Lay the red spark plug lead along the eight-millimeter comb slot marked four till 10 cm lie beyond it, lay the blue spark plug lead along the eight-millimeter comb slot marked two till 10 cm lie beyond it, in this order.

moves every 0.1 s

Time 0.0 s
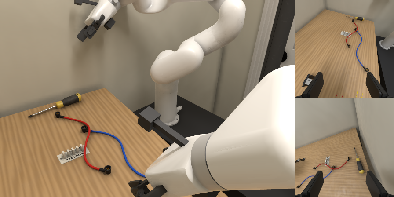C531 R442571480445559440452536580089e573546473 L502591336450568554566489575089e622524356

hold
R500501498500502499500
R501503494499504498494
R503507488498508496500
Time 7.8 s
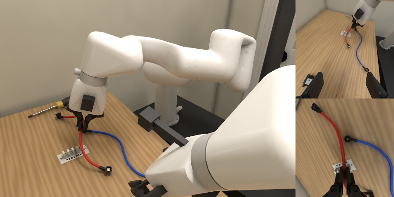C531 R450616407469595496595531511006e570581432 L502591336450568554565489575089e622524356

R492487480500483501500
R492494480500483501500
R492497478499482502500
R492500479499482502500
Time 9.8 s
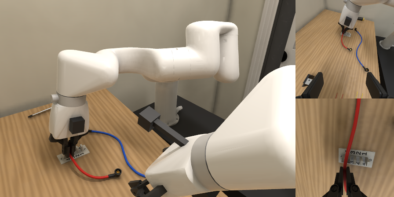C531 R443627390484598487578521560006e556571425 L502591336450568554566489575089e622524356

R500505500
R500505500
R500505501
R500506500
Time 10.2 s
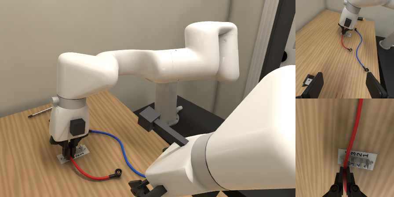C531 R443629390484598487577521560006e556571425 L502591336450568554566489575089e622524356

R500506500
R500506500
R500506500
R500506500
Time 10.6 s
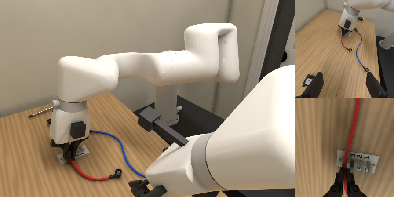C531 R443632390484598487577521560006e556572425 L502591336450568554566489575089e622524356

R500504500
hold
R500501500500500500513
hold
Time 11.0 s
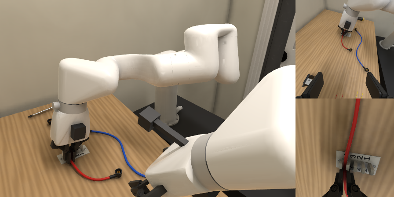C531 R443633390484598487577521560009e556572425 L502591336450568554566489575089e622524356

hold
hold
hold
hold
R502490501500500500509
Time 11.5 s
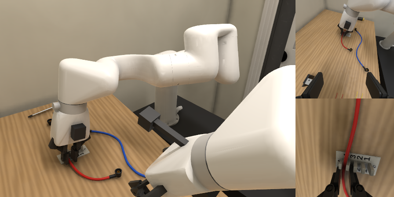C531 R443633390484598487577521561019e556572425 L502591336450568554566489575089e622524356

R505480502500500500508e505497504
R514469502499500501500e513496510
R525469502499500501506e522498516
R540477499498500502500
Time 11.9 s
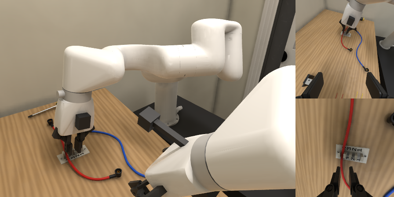C531 R449623391483598486577522560023e561571429 L502591336450568554566489575089e622524356

R551491495498500503500
R559500492498500504497e547522539
R555500493498501504500
R537501496e525506532
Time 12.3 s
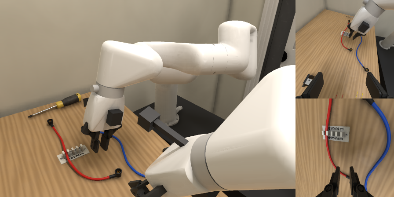C531 R470621388478596483576528559022e579578443 L502591336450568554566489575089e622524356

Re508485520
R506501500500500500500e500474517
R525500496499499501500e510483532
R544502493498499503496e519493546
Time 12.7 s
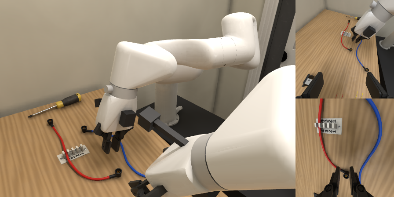C531 R475621388477596482576529559022e582571453 L502591336450568554566489575089e622524356

R548509492499500502500e518502542
R539516493500501500500e512506527
R522519495502501497500e504504507
R508516497503500496500
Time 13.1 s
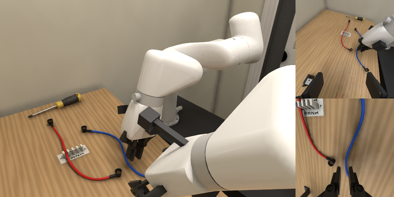C531 R492626384476595482575530558018e588573465 L502591336450568554566489575089e622524356

R499510498
hold
hold
R500500500
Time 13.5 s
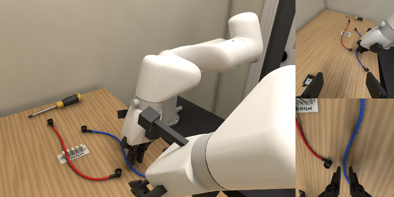C531 R492628384479596484576527559018e587572462 L502591336450568554565489575089e622524356

hold
R501495501
R503486502500500500497
R496480505500500499500
R483479509501501498494
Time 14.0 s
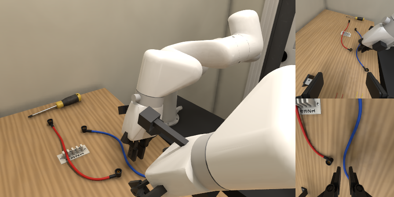C531 R493625385479596483576527559018e587571464 L502591336450568554566489575089e622524356

R466486513503502497500
R455494513503502496491e476481467
R447501513503502495500e469480461
R444503514503502495500e463479460
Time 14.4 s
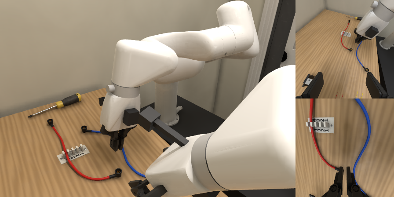C531 R476621390484598488579520558008e578563452 L502591336450568554565489575089e622524356

R446503514503501496500e460479464
R446502514503502496500e456481467
R445502515503502496500e452483469
R446502513503502496492e450486472
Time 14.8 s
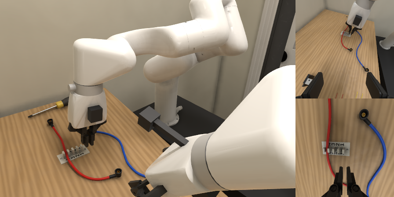C531 R454621396490599492581513557008e560555439 L502591336450568554565489575089e622524356

R451505513503502496500e453490476
R459507511502502497500
R473511507502501498500
R486514503
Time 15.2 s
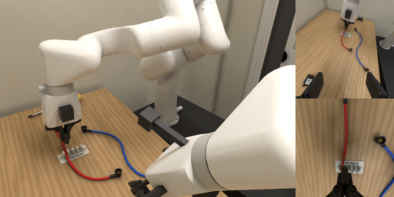C531 R438624400495600496583507555000e543552431 L502591336450568553565489575089e622524356

R497512500
R500507500
hold
hold
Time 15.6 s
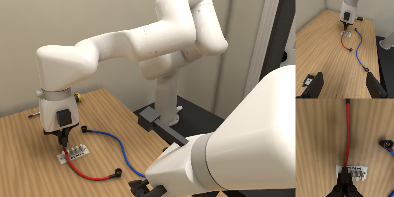C531 R437627400495600496583506555000e542553430 L502591336450568554565489575089e622524356

hold
hold
R500501500500500501500
R500503500
R500504500
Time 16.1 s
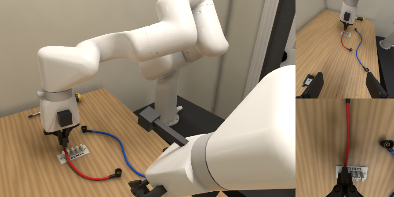C531 R437628400494600496583507555000e543553430 L502591336450568554566489575089e622524356

R500505500
R500505500
R500505500
R499505500
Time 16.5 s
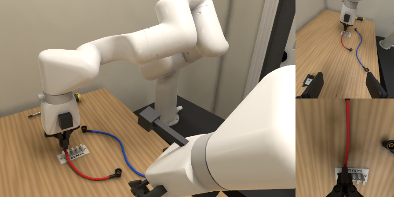C531 R437630400494600496583507555000e543553430 L502591336450568554565489575089e622524356

R500505500
R500506500
R500504500
R500503500
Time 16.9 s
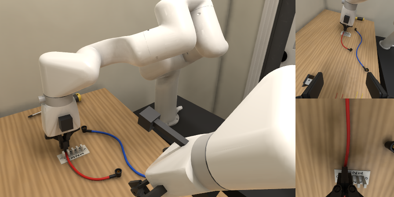C531 R437632400494600496583507555000e543554429 L502591336450568554565489575089e622524356

hold
hold
R500493500
R501484500
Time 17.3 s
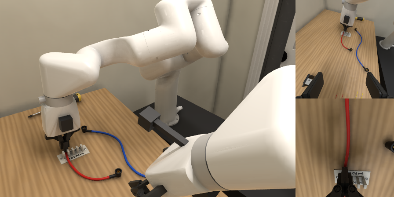C531 R437632400494600496583507555000e543554429 L502591336450568554566489575089e622524356

R504472499
R510468497499500501510
R522470493497500504508e529501515
R536479490495499507512e547509520
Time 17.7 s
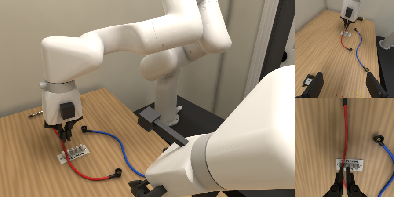C531 R441620399491599494583510555010e548552434 L502591336450568554566489575089e622524356

R546488488494499509500
R546493489494500510506
R542497490494501508500
R536497490495500507500
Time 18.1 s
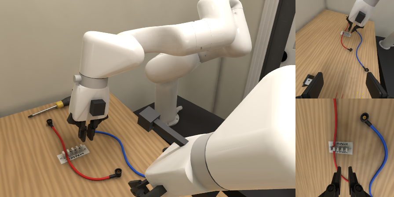C531 R459617394479597486580525554016e570559445 L502591336450568554566489575089e622524356

R525497494497500505500
R518499495498499503500e517513513
R508500498499500501500
R504500499500500500503
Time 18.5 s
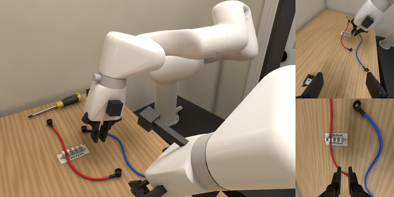C531 R466616393474595483579531553016e578564451 L502591336450568554566489575089e622524356

hold
R499500500
hold
hold
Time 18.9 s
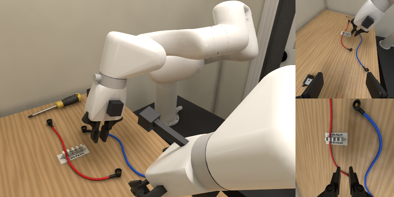C531 R466616392474595483579531553019e577564451 L502591336450568554566489575089e622524356

hold
R508501498
R518501496499499500500
R531502492499498501500
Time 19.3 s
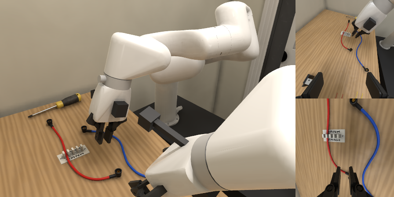C531 R471616391474595482578532554019e579565453 L502591336450568554566489575089e622524356

R539503491499498501500
R547507488499497502500e522521530
R547511487499497501500e520521529
R538520488501497498500e511513517
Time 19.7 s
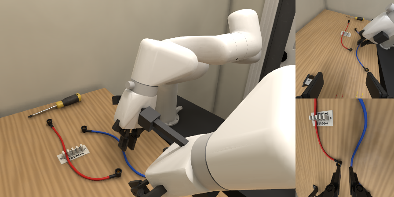C531 R488619386473594480576534556019e587572464 L502591336450568554566489575089e622524356

R524526489503498496500
R509526493504499495500
R502519495503500496500
R498510499
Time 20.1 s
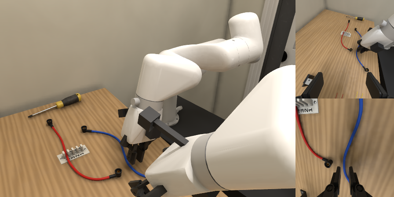C531 R492628384479596484577527558019e587572463 L502591336450568554566489575089e622524356

hold
hold
hold
R499501500
R499503499
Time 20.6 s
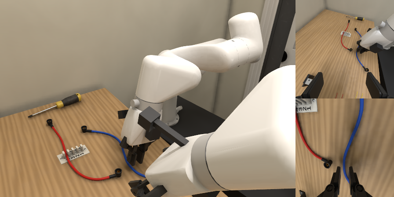C531 R492629384479596484577527558019e587572462 L502591336450568554565489575089e622524356

R498505499500499500500
R498505499
R498504500
R498505500
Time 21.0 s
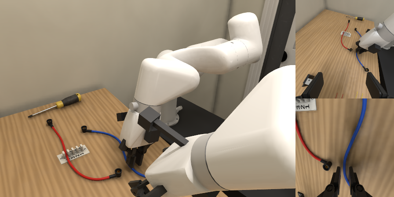C531 R491630383479596483576527559019e586572462 L502591336450568554565489575089e622524356

R499505499
R499505499
R499505499
R499505499
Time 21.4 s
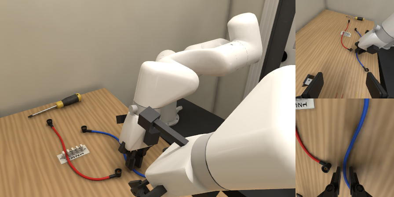C531 R491632383479596483576527559019e586572461 L502591336450568554565489575089e622524356

R499505499
R499504499
R499504499
R500500500
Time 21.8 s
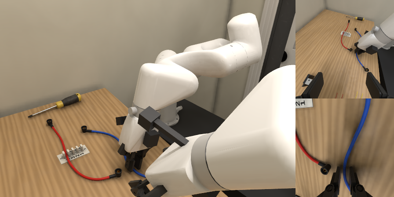C531 R491633383479596484577527559019e586572460 L502591336450568554566489575089e622524356

hold
hold
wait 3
R500501500500500500481
hold
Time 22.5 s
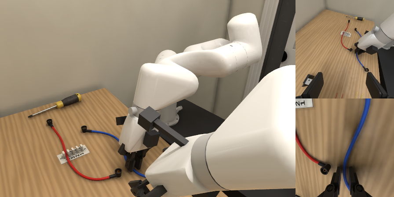C531 R491634383479596484576527559013e586572460 L502591336450568554566489575089e622524356

R500502500
hold
hold
R497492501
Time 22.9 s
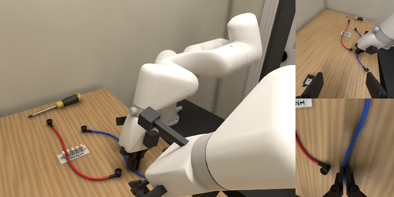C531 R491634383479596483576527559006e586572460 L502591336450568554566489575089e622524356

R494480502499500501500
R489464501498499502500
R486455502499499502500e495491498
R476453504499499502500e491488490
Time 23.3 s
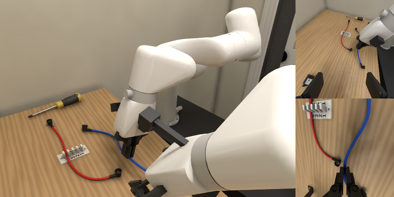C531 R486619384477595481575530559006e585569461 L502591336450568554566489575089e622524356

R464458508499499502500
R452472510499499502500
R445485511499499501500
R442496512499498501500e470480472
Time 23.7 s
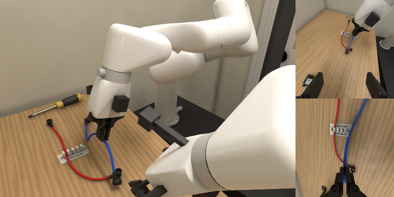C531 R467610388476595480574532560006e577561453 L502591336450568554565489575089e622524356

R442501513499498502500e468482473
R452512512499498501500e471486477
R465523511500499500500
R482534509502499498500
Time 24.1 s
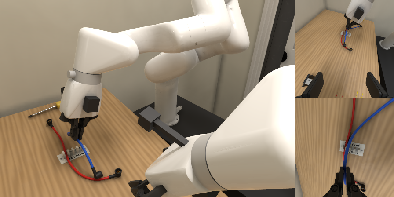C531 R449615393476595479572532562006e565555443 L502591336450568554565489575089e622524356

R496538506503500497500
R504534504503500497500
R505525503
R502512501
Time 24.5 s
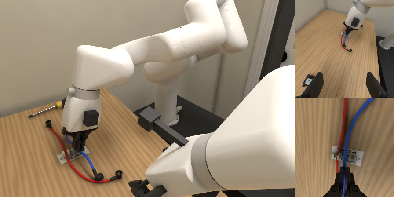C531 R450626394479596482573527563005e562554441 L502591336450568554565489575089e622524356

R501506500
hold
hold
hold
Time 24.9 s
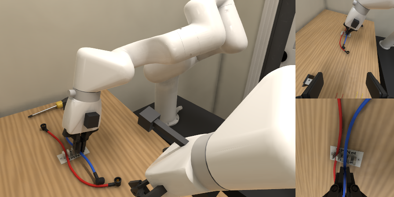C531 R450627394479596482573527563005e562555441 L502591336450568554565489575089e622524356

R500500500
R500503499e500503497
R500505499e500504496
R500506499
